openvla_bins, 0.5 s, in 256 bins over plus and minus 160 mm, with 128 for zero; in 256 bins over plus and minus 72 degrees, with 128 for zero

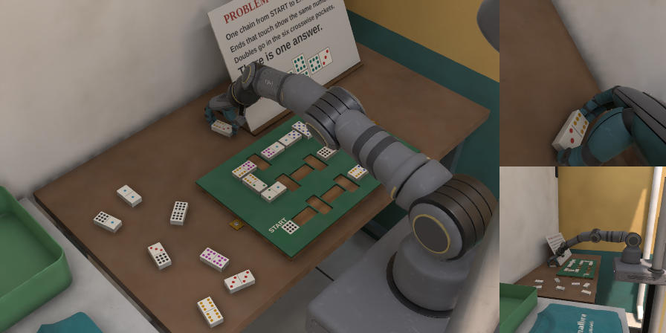R -64 -99 1520, 6 63 77, -85 -37 37, 49, tips 13 8 105, 17 69 105, 3 69 105. Base. Camera 1017, 0 -71 -70

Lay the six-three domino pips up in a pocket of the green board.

163 126 82 127 135 135 108 127 125 128 128 129 128 129 129 128 128 128 128
